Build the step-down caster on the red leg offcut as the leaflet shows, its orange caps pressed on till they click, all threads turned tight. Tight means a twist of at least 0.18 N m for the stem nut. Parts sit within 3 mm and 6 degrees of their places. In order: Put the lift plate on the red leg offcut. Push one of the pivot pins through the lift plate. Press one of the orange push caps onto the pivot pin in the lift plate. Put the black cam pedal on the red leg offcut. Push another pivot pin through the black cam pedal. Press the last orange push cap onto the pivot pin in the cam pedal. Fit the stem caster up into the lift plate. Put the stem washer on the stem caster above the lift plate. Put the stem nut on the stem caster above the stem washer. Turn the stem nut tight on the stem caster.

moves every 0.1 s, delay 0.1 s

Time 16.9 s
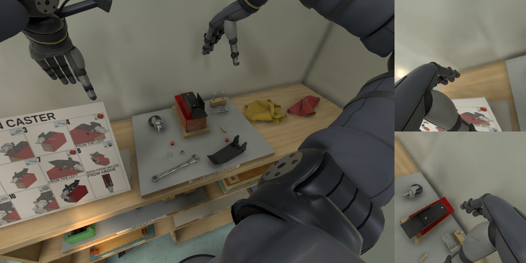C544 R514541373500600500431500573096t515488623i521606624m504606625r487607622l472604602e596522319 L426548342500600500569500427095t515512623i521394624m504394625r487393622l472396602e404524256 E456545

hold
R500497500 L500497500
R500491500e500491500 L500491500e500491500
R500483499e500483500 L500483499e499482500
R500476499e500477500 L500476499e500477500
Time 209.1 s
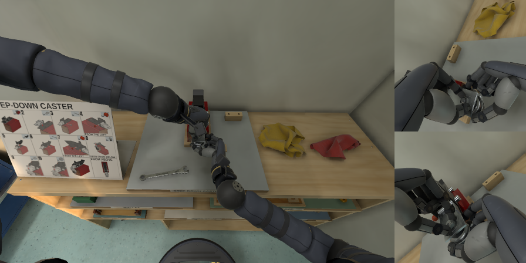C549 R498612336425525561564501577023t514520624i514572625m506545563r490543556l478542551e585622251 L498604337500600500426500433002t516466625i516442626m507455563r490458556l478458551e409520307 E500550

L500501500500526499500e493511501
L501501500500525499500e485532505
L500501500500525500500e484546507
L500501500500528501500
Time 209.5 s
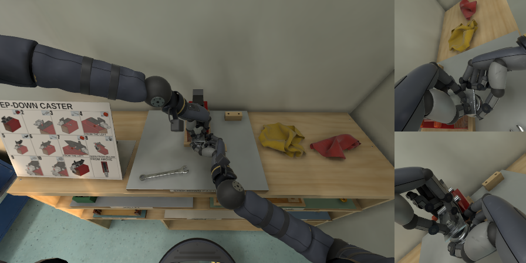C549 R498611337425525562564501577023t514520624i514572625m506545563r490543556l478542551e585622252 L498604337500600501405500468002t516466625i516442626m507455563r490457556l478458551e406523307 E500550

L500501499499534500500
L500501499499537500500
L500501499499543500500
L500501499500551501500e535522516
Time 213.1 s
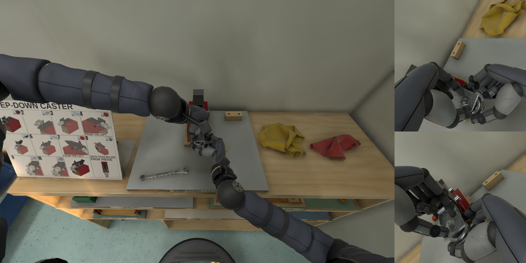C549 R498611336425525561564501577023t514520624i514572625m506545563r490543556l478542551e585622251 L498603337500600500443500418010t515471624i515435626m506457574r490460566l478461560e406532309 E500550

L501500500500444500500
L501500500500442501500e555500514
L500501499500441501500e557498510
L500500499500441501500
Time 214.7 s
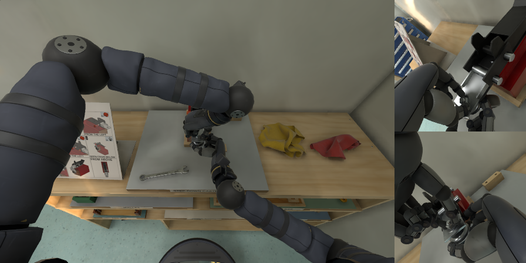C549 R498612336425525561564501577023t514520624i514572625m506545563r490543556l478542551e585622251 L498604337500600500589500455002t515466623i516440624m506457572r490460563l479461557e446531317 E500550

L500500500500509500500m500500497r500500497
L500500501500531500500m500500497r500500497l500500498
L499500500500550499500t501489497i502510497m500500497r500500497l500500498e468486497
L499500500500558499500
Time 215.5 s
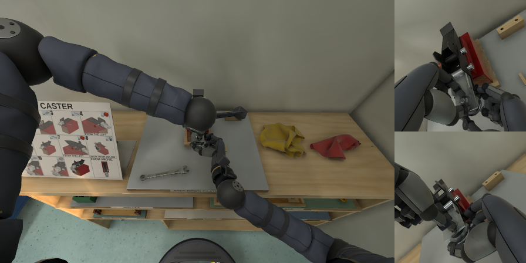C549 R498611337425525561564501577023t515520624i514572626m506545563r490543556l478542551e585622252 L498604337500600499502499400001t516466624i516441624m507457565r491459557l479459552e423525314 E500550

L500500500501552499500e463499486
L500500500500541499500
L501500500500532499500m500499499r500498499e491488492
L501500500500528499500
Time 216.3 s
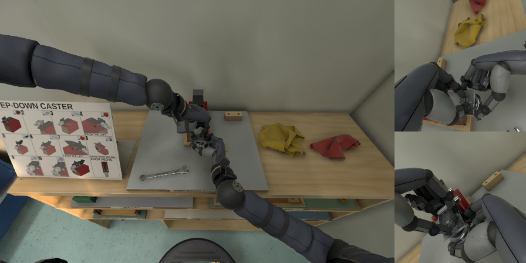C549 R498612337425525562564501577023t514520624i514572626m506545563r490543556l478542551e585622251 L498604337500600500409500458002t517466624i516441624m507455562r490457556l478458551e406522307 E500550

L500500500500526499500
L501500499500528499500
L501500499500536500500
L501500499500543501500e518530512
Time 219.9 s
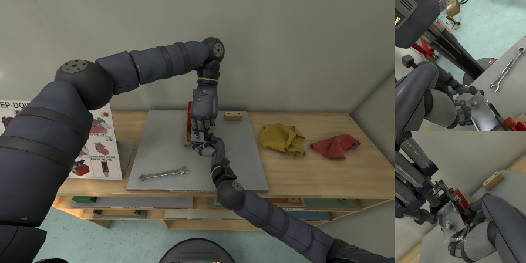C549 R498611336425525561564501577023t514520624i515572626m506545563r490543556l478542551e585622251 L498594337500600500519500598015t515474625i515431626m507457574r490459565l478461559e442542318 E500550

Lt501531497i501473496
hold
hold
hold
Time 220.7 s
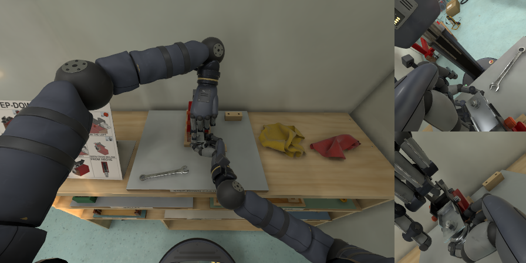C549 R498611336425525561564501577023t514520624i515572626m506545563r490543556l478542551e585622251 L498594337500600500519500598071t515512623i515394623m507457575r490460566l478461559e442542318 E500550

L499499499496479500500t500484497i500512501e487502500
L499500500497472500500t500488491i500511491
L499500500499468499500t501488484i500511488
Rt504517496 L500500500500464499500t501490486i501511483e465501497
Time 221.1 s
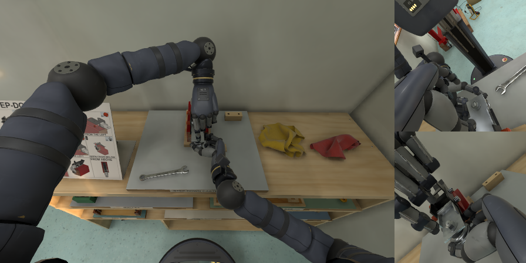C549 R498611336425525561564501577023t514520624i515572626m506545563r490543556l478542551e585622251 L498594336500600496498504600046t515495622i515409625m507457575r490460566l478461559e437543318 E500550

L500499501500461500500t500489491i501510490
L499499501500458500500t500490497i501510495e457497491
L499500500500455499500t501488499i501509499
L499500500500453499500i501512500e454490484
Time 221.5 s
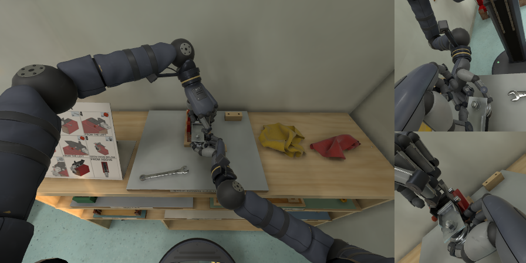C549 R498612336425525561564501577023t514520624i515572626m506545563r490543556l478542551e585622251 L498594337502600497439504579022t516479607i516426608m507457575r490460566l478461559e421544316 E500550

L499499500500453499500i501505500
L499499500500453499500t501497500i501505500e466478482
L499500500500454499500t500503500
L499500499500461499500t500503500
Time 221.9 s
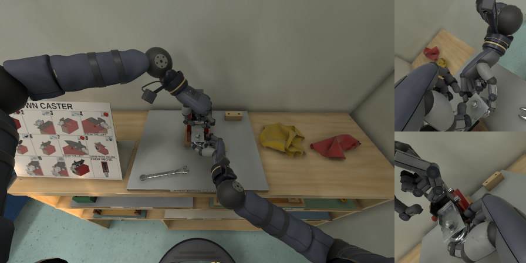C549 R498611336425525561564501577023t515520624i515572626m506545563r490543556l478542551e585622251 L498594337504600499402504520008t518470606i518436608m507457575r490460566l478461559e404537309 E500550

L500500499500469499500t500498500e501459489
L501501500500471500500
L500501500500473500500t500500499i500502499
L500502499500477500500t500498498i500504498m500500498r500500499l501500499
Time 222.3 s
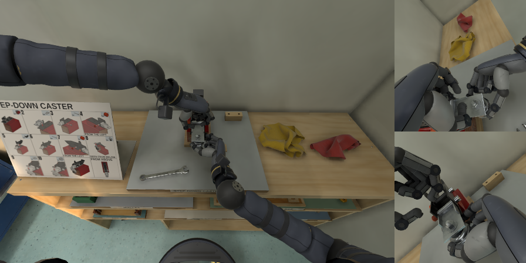C549 R498612337425525562564501577023t515520624i515572626m506545563r490543556l478542551e585622251 L498595337504600501403505475008t518470607i518438608m507457575r490460566l478461559e403519304 E500550

L499503499500479500500t500499500i500501500m499500500r499500500l501500500e516477496
L499503499500479500500t500496499i500503499m500500498r500500498l500500499e502501502
L500503499500477500500t500499501i500498501m500500501r500500501l500500501e494520508
L499505500500469500500t500500501r500500501
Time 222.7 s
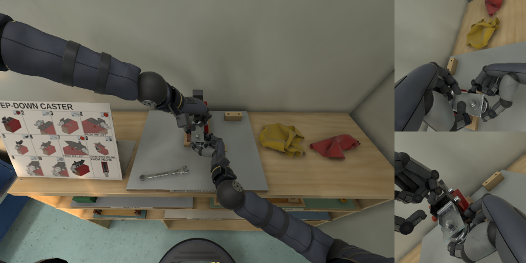C549 R498612337425525562564501577023t515520624i515572626m506545563r490543556l478542551e585622251 L497596337503600503420504441004t518468606i518440607m506457573r490460565l479461559e408510302 E500550

L499506501500462499500
L501507500501461499500
L501508499500464500500
L500509499500469500500e531505512
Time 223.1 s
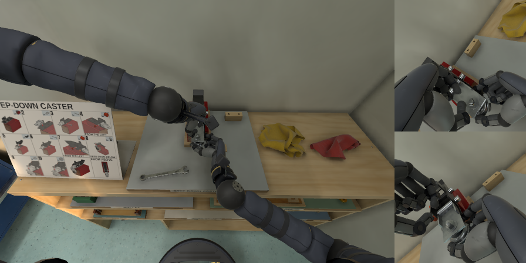C549 R498612337425525562564501577023t515520624i515572626m506545563r490543556l478542551e585622251 L497599337503600504459505409004t517468607i518439608m506457574r490460566l479461560e412518307 E500550

L500509499500474500500e529502509
L500509499500483501500e520504507
L500508499500492501500e511504504
L500507499
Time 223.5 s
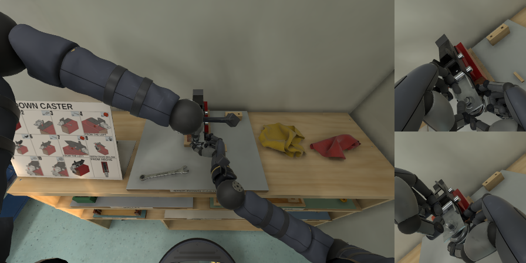C549 R498612336425525562564501577023t515520624i515572626m506545563r490543556l478542551e585622251 L497602337501600505494505400004t517468607i518439608m506457574r490460566l479461560e423519311 E500550

L499507500
L500506500
L500504499
L500502499
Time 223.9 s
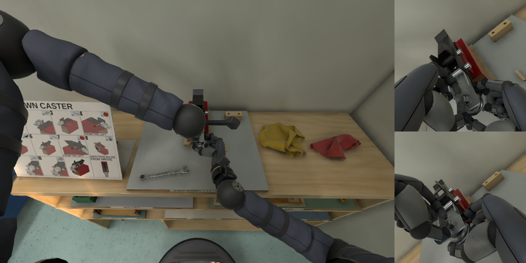C549 R498611337425525562564501577023t515520624i515572626m506545563r490543556l478542551e585622252 L497605337500600505498505400004t517468607i518438608m506457574r490460566l479461560e424521312 E500550

hold
L500500500
hold
L500500499500498500500
L501500499500490499500
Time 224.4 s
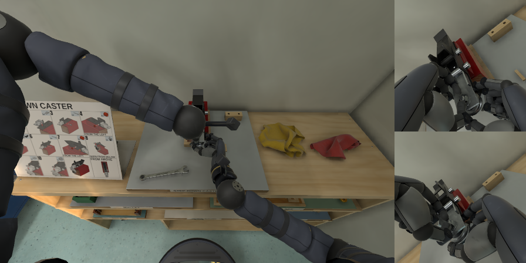C549 R498611337425525562564501577023t515520624i515572626m506545563r490543556l478542551e585622251 L497606337500600505498505400004t517468607i518439608m506457574r490460566l479461560e424521312 E500550

L502500500500484499500
L502501500500489500500
hold
L499502500
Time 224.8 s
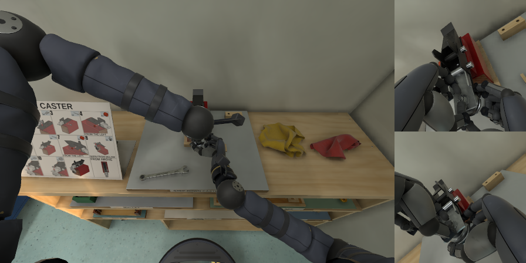C549 R498611336425525562564501577024t515520624i515572626m506545563r490543556l478542551e585622251 L497606337500600505514505401004t517468607i518438608m506457574r490460566l479461560e428523314 E500550

L499503500
L500503499
L500502499e498507502
L500501500
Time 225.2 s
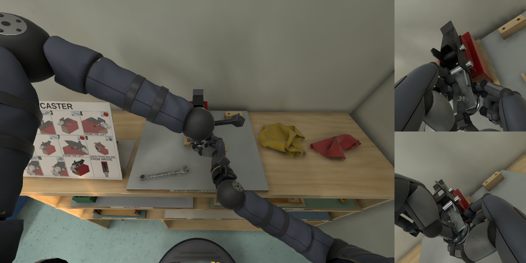C549 R498611337425525562564501577023t515520624i515572626m506545563r490543556l478542551e585622252 L497607337500600505514505401005t517468607i518438608m506457574r490460566l479461560e429523314 E500550

hold
hold
Li500501500
Li500505500
hold
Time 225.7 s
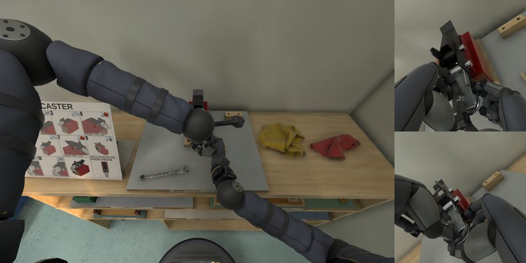C549 R498612337425525562564501577023t514520624i515572626m506545563r490543556l478542551e585622251 L497608337500600505514505401005t517468607i518439608m506457574r490460566l479461560e428525314 E500550

Li500505500
L500500499t501494497i501504497m500500499r500500499l500500499
Lt501486493i502510493m500500497r500500497l500500498
Lt503479488i504516488l501500497
Li504518488m500500497r500500497
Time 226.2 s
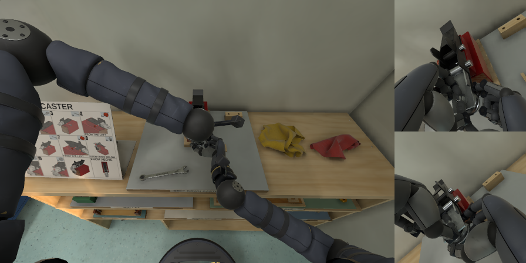C549 R498612336425525562564501577023t515520624i515572626m506545563r490543556l478542551e585622251 L497608337500600505514505401002t518467606i518442608m507457573r490460565l478461559e428525314 E500550

Lt502479488m500500497r500500497l501499498
Li504519487m500500497r500500497l500500498
Lm500500497r500500497l500500498
Lm500500497r500500497l500500498
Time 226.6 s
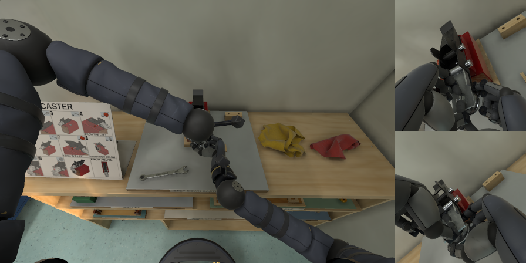C549 R498612337425525562564501577023t515520624i515572626m506545563r490543556l478542551e585622251 L497608337500600505514505401002t518466606i519441608m507457569r490460562l479460555e428525314 E500550

L500501500500506500500
L500502500500515500500m500500497r500499497l500499498
L500502500500521500500
L500502500500523500500e479499495
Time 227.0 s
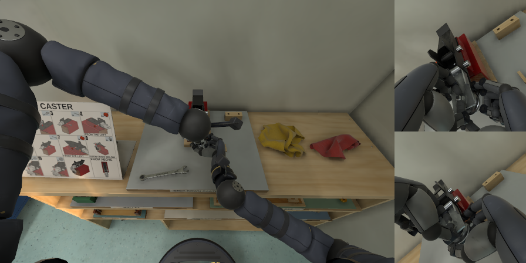C549 R498612337425525562564501577023t514520624i515572626m506545563r490543556l478542551e585622251 L497608337500600505504505400002t518466606i519441608m507457566r490460558l478460553e425525314 E500550

L500502500500524500500m500499498r500499499l500499499
L500502500500524500500e480497493
L500502500500524500500
L501502500500524500500m500499500r500498499l500500499
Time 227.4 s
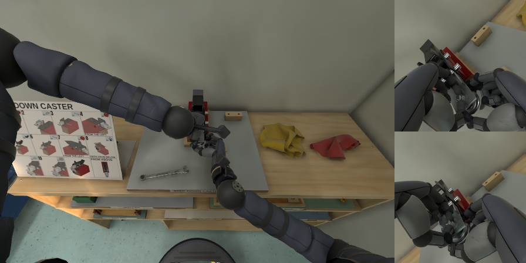C549 R498612337425525562564501577023t514520624i515572626m506545563r490543556l478542551e585622251 L497608337502600504470505405002t519466606i519441608m507456563r490459557l478458552e416524311 E500550

L501502500500518500500
L500502500500509500500
hold
hold
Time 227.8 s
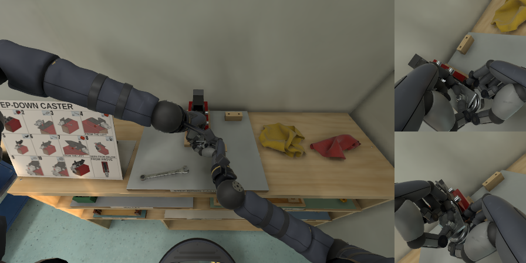C549 R498612337425525562564501577023t514520624i515572626m506545563r490543556l478542551e585622251 L497608337503600504448505415003t519466606i518442608m507455563r490457556l478458551e411524309 E500550

Lt500485492i503514491
Lt500495498i501505498
Lt500501500i500499500
Lt500503500i500498500
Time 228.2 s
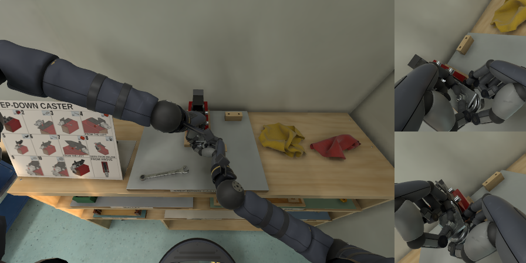C549 R498612337425525562564501577023t514520624i515572626m506545563r490543556l478542551e585622251 L497608337503600504448505415003t520467606i518442608m507455563r490457556l478458551e411524309 E500550

hold
Li500498500
L501501499500499500500
L501500499500494500500i500497501
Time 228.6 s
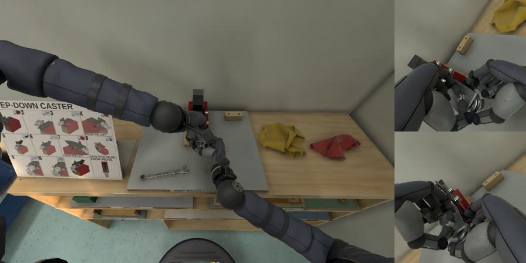C549 R498612337425525562564501577023t514520624i515572626m506545563r490543556l478542551e585622251 L497608337503600504448505415005t520469606i518441607m507455563r490457556l478458551e411524309 E500550

L501498499500491500500
L501496499500493501500e507495501
L501495499t500499500e505493500
L500496499t499499500m500501504r500502504l501501503e501495499
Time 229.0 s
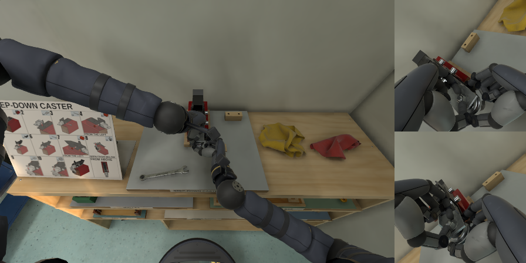C549 R498611336425525561564501577023t515520624i515572626m506545563r490543556l478542551e585622251 L497607337502600504456505410007t520469606i518438608m507455563r490457556l478458551e413523310 E500550

Lm500500506r500501504l500501503
Lt498499500m500500506r500502507l501502506
Lm500500506l500501504
L500500500500497500500m500501505r500501505l500500502
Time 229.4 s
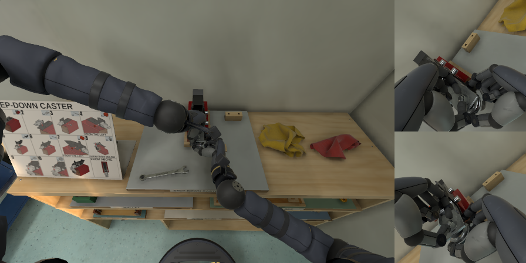C549 R498611337425525562564501577023t515520624i515572626m506545563r490543556l478542551e585622251 L497606337502600504456505410006t519468606i518438608m507455569r490459561l478460554e413522310 E500550

L500499500500486500500r500500502l500500502
L500499499500476500500r500500502e520501507
L501500499500471500500m500500501
L501500500500470500500l501500501e529501508
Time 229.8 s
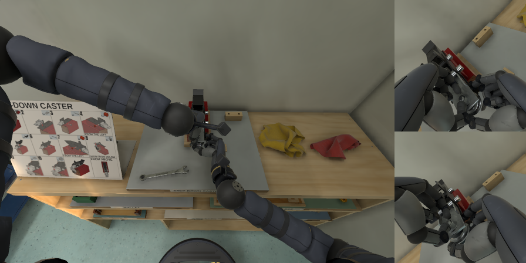C549 R498611337425525562564501577023t515520624i515572626m506545563r490543556l478542551e585622251 L497606337501600504480505402005t518468606i518438608m507456573r490460565l478461558e417523311 E500550

L501500499500470500500
L500499499500470500500l500500501
L500500499500470500500e528504505
L500500499500473501500
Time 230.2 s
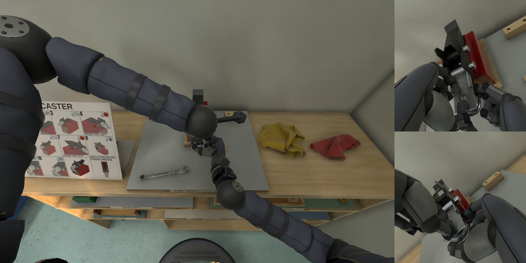C549 R498611337425525562564501577023t515520624i515572626m506545563r490543556l478542551e585622251 L497606337500600504525504403005t517468607i518438608m507456574r490460566l479461559e429524314 E500550

L500500499500484501500
L500501499
L499503500
L499503500
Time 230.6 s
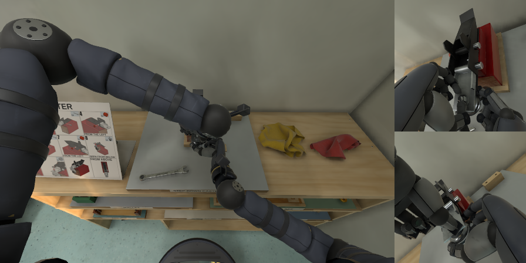C549 R498611336425525562564501577023t515520624i515572626m506545563r490543556l478542551e585622251 L497606337498600504544504410005t518468606i518438608m507456574r490460566l478461559e436525315 E500550

L500503500
hold
L500502499
hold
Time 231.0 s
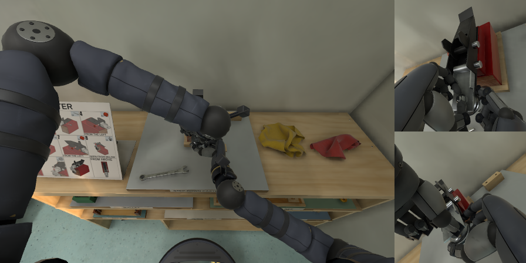C549 R498611337425525562564501577023t515520624i515572626m506545563r490543556l478542551e585622251 L497607337498600504544504410005t517468606i518438608m507456574r490460566l478461559e436526315 E500550

Li500500499
hold
Lt500495500i500505500
hold
Lt500501500i499500500
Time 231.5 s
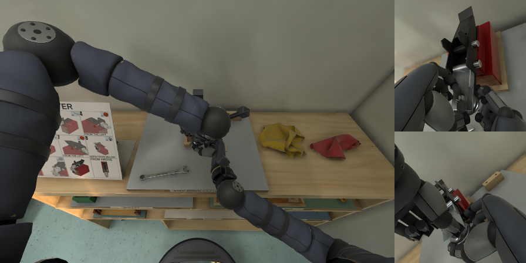C549 R498611337425525562564501577023t514520624i515572626m506545563r490543556l478542551e585622251 L497608337498600504543504410003t517467607i518440608m507456574r490460566l478461559e436526316 E500550

Lt501492495i502507495m500500499r500500499l501500499
Lt502485491i503514491m500500497r500500497l501500497
Lt502480488i504518488
Lm500500497r500500497l500500497
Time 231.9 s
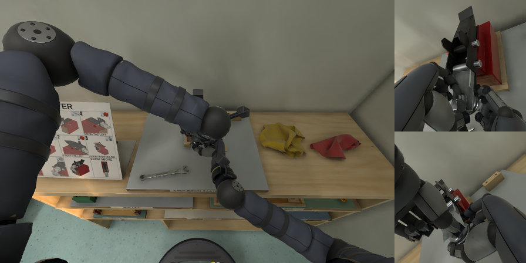C549 R498611337425525562564501577024t515520624i515572626m506545563r490543556l478542551e585622252 L497608337498600504543504410002t518466606i518440607m507456572r491460564l479460557e436526316 E500550

Lt502479488m500500497r500500497
Lm500500497l500499498
Li504518488m500500497r500500497l501499498
hold
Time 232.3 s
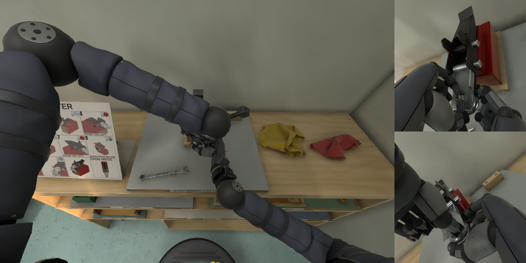C549 R498611337425525562564501577024t515520624i515572626m506545563r490543556l478542551e585622252 L497608337498600504544504410002t517466606i518440607m507456568r491460561l479460555e436526316 E500550

L500500500500501500500m500500497r499500497l500499498
L500501500500508500500
L499502500500515500500t503480487m500500497r500499498l500500498
L499502501500517500500m500499498l500499498
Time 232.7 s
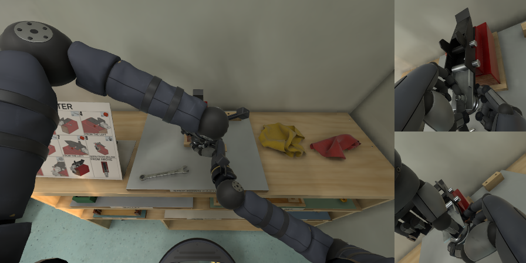C549 R498611337425525562564501577023t514520624i515572626m506545563r490543556l478542551e585622252 L497608337499600504537504407002t517466606i518440607m507456565r490460558l478459552e435526316 E500550

L500502501500516500500e487496498
L500501500500510500500m500499499r499499499
hold
hold
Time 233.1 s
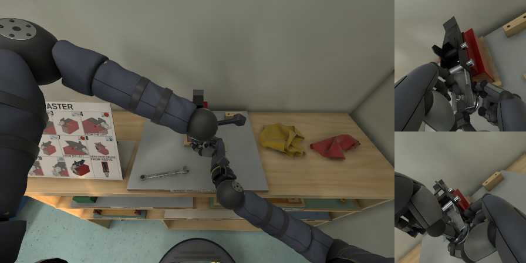C549 R498612337426525562564501577023t514520624i515572626m506545563r490543556l478542551e585622251 L497608337500600504520504402003t518466606i518440607m507455563r490458556l478458551e430525315 E500550

Lr500498499
Lt501489495i502510495r500499500
Lt501500500i500501500r500501500
L500501501501498500500t500502500i500499500
L500499500500492500500
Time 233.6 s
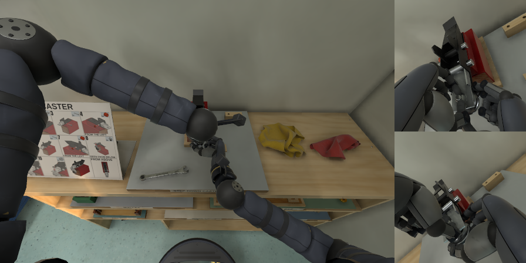C549 R498612337425525562564501577023t514520624i515572626m506545563r490543556l478542551e585622251 L497608337500600504520504402004t518467606i518440608m507455563r490458556l478458551e430525315 E500550

L500497500500491500500
L500494500500495500500
L500494500500506500500
L500497500500520500500t500499500i500499500m500500501r500500501l500501501e483493495
